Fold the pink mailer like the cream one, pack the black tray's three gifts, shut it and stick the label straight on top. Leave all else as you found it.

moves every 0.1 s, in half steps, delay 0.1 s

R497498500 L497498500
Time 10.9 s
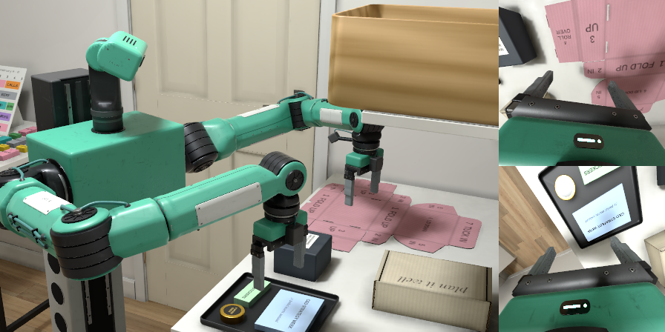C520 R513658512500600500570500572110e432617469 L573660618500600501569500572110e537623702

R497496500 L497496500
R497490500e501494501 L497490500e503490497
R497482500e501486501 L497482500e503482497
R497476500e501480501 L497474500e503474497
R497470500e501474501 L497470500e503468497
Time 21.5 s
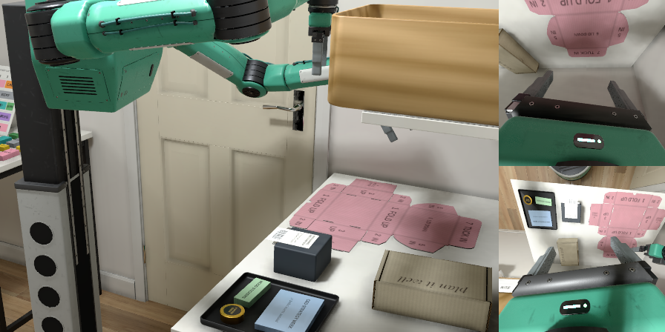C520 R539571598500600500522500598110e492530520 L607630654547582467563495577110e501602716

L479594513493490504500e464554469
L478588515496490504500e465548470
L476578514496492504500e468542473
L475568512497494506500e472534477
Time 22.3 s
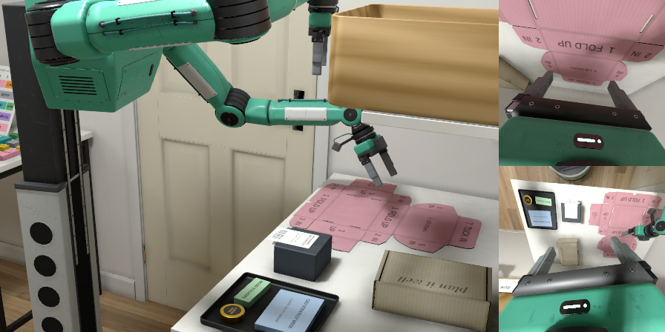C520 R539571598500600500522500598110e492529520 L599664660545582466554505584110e485621707

L494504500
hold
hold
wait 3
L496494499
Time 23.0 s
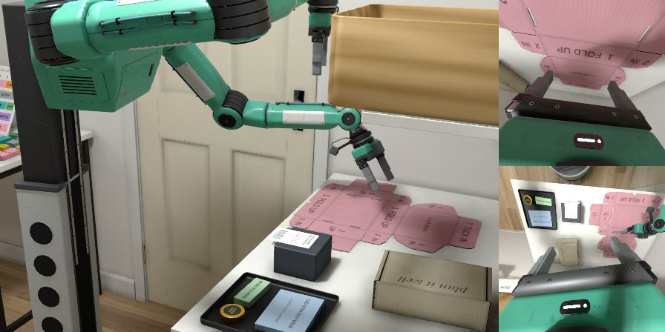C520 R539571598500600500522500598110e492529520 L598667660545583467553505584110e484622706

hold
L496496499
hold
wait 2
R496500502503502500500
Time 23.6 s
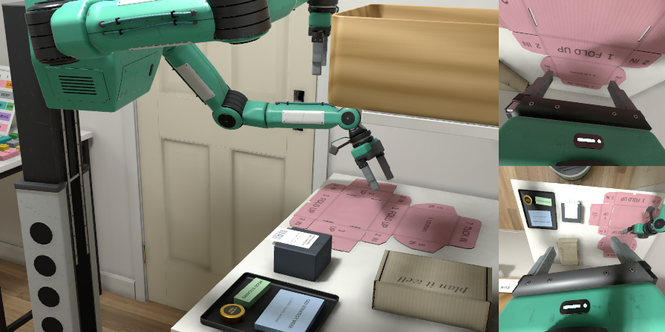C520 R539571598500600500522500598110e492529520 L598667660545583467553505584110e484622707

R495504509504504501500
R493510516510506504500e503510503
R492516526514510505500e503512503
R490518534519516506500e504518504
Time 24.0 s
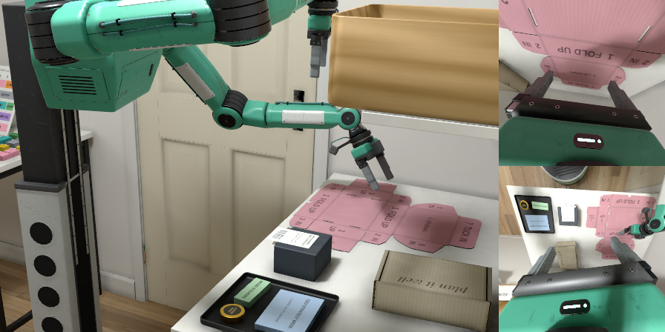C520 R539573601498600505526496596110e492531520 L598667660545583467553505584110e484622707

R487520546524520509500e504520504
R486522553529524513500e503526500
R485522560532528516500e503530500
R485520566535532521500e504534504
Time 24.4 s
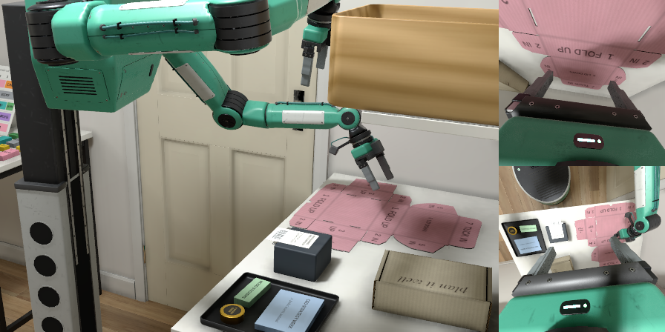C520 R537578612492597524542481589110e492534520 L598667660545583467553505584110e484623707

R485518571538538527500e504538504
R487512575542542531500e501544499
R489506577542546537500e503542503
R493502578544552544500e502550504
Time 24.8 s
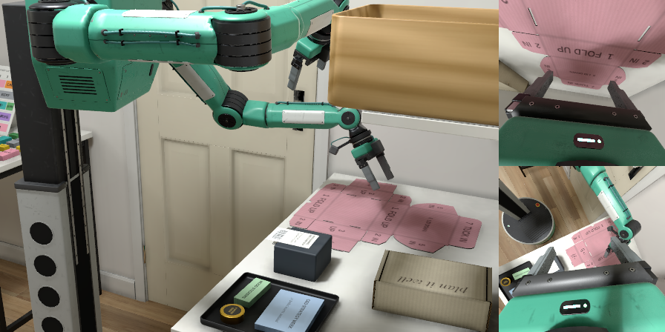C520 R535582629484582555571471564110e493542520 L598667660545583467553505584110e484622707

R503494576546556551500e500550503
R511490570544560558500e499554504
R523488563545562566500e497558506
R536488553546564571500e494558503
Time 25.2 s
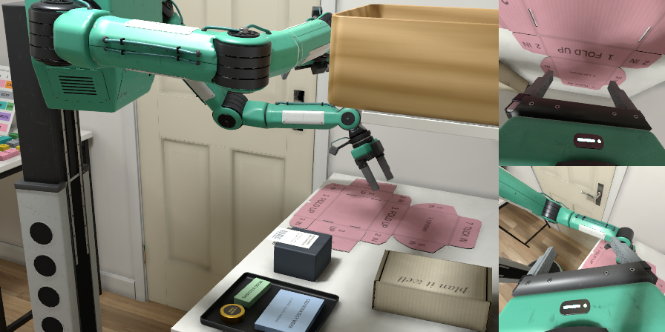C520 R536581645487553584598493519110e493552521 L598667660545583467553505584110e484623707

R549496538545566578500e493560504
R560504523547568585500e490562505
R570516507548568589500e487564505
R577536490548570592500e486566506
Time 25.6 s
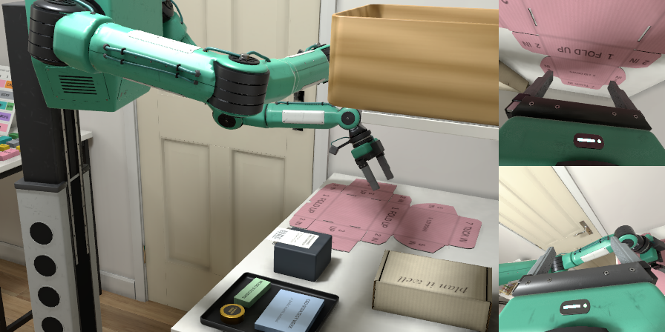C520 R548581653512520597582553479110e492563522 L598667660545583467553505584110e484622707

R581556475546570595500e485566508
R576578459547572596500
R567600445549574595500
R554624433546574595500
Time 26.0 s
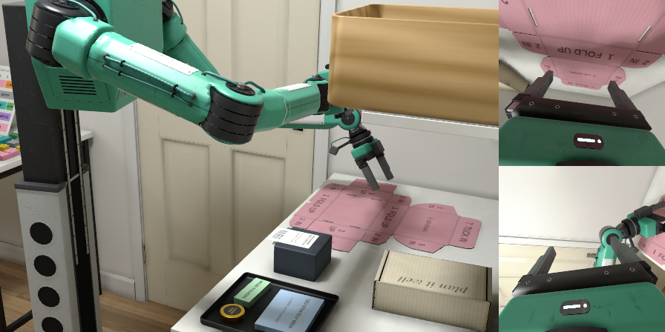C520 R568599645558512581501599485110e487580523 L598667660545583467553505584110e484623707

R536642424544576593500e478560512
R516652419543580589500e478552512
R499646417543582583500e484542515
R489620421542578575500e491528513
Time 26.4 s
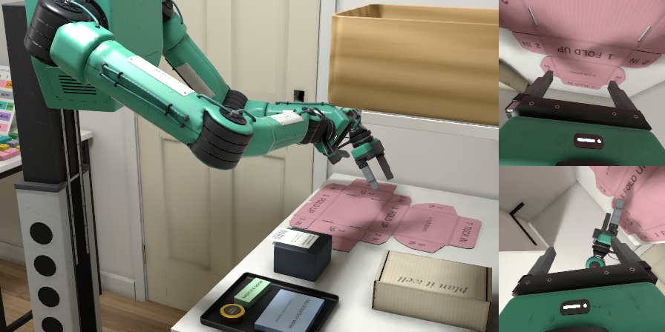C520 R573627631579535551447580527110e483589524 L598667660545583467553505584110e484622707

R486590433542574561500e498514514
R487562444537570548500e506502517
R487544452535566538500e509496517
R486534457534564531500e510494515
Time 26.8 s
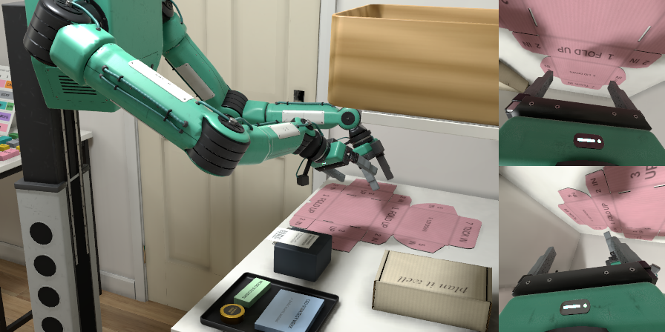C520 R571646616578560519453535581110e482593527 L598667660545583467553505584110e484623707

R483530457531562529500e509494514
R482526458526560525500e508494515
R479522461523558519500e508496515
R476520467520554516500e508496512
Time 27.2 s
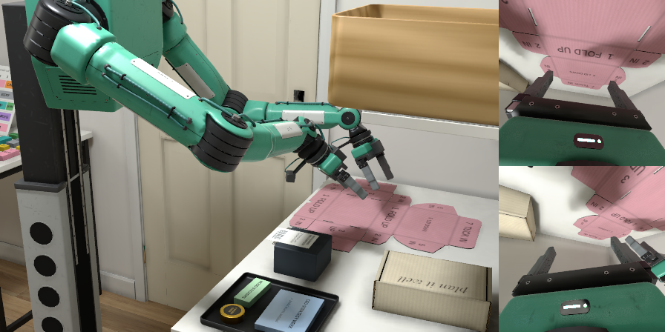C520 R568652608570571501487512598110e483592529 L598667660545583467553505584110e484622707

R475516471517550514500e508496512
R476512473515548511500e506496514
R476510473513544509500e505498510
R478508477510538507500e503498508
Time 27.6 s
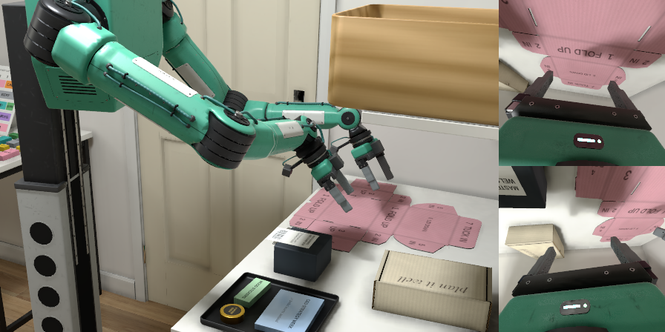C520 R563656602560578485524500597110e485591531 L598667660545583467553505584110e484623707

R480506481509532505500e505498510
R482504484506528505500e503498508
R485502486504522504500e503498508
R487502491503516503500e503498506
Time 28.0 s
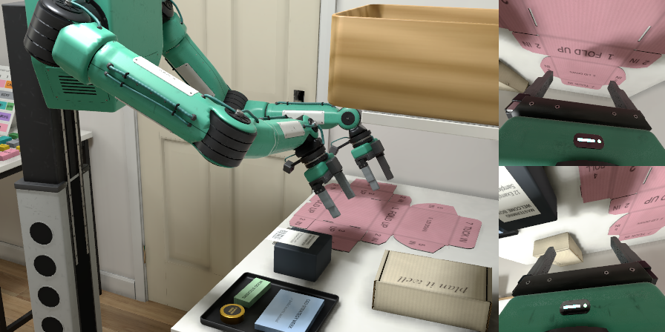C520 R559658598552582477547496588110e485591532 L598667660545583467553505584110e484623707

R490500493501512501500e503498506
R494498495
R497498497500502500500
hold
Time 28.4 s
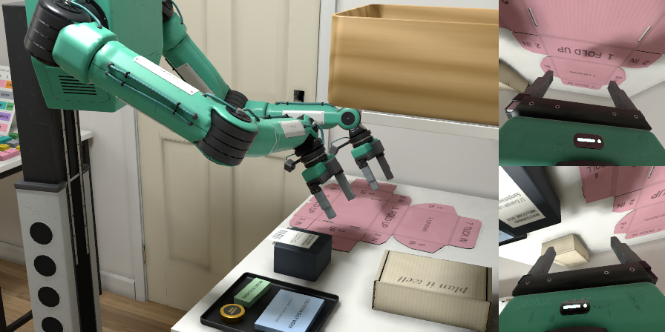C520 R558658597550583474553495585110e486590533 L598667660545583467553505584110e484623707

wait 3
R497498497
R494496497
hold
hold
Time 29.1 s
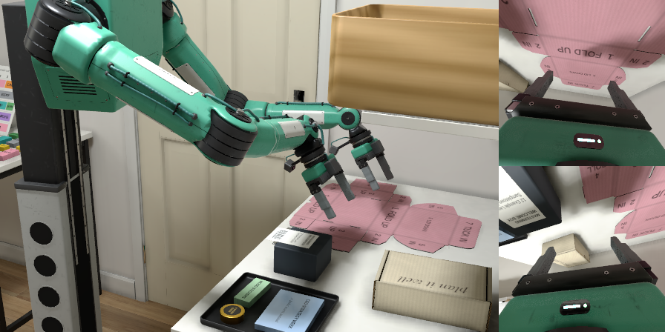C520 R557658596549583474553495585110e485590532 L598667660545583467553505584110e484623707

hold
B501504503
B505516510
R499498501 B511530518
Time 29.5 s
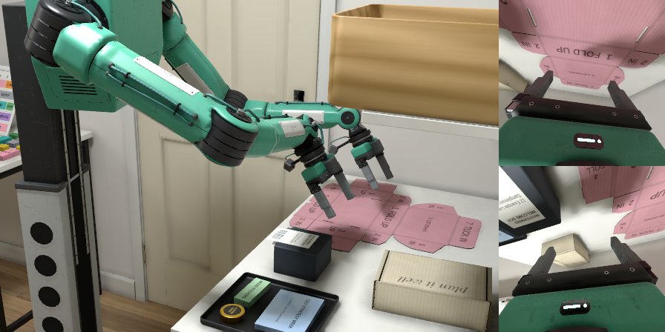C520 R558658598550583474552495585110e486590533 L598666662545583467553505585110e484623707

B514540524
B514542525
B511535521
B507520512
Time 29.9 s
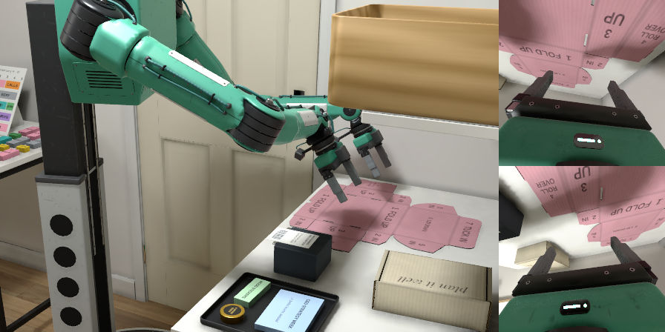C520 R569659627551583477546496589110e500590554 L605668693547583470547506588110e487622727

hold
hold
hold
hold
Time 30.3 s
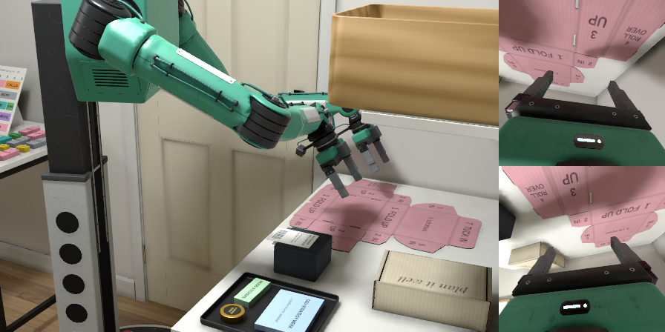C520 R570658628552583479545495589110e504590559 L604666696548583471546505589110e487623733

R502500513500500500500
hold
hold
hold
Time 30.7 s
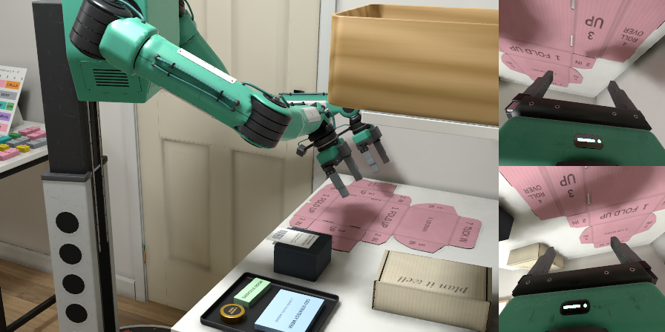C520 R570658631552583478545495589110e504590560 L605667698547583471545506589110e487622734

hold
hold
R515528492500500500490 L514518494500500500490
R529560483500500500480 L529536486500500500480
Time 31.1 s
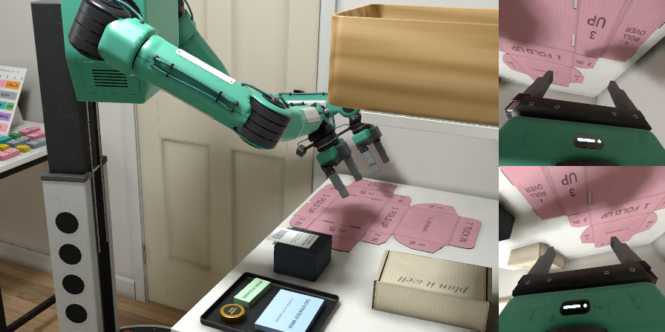C520 R571658630552583479545495589110e504590560 L605667697548583471546505589110e487623733

R536572476 L536544479
R536570476500500500490e492518526 L535542478501500499470
R535568478 L530542479
R531562482 L526538484
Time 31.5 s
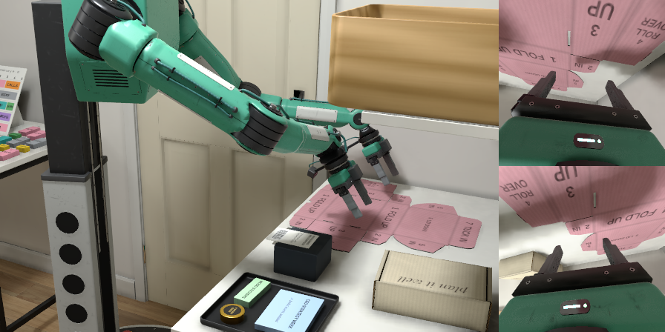C520 R580677625551583478546495589081e502596566 L614679693548583471546505589080e496619723

R517538488 L515522490500498500500
hold
hold
R496496499501500499500
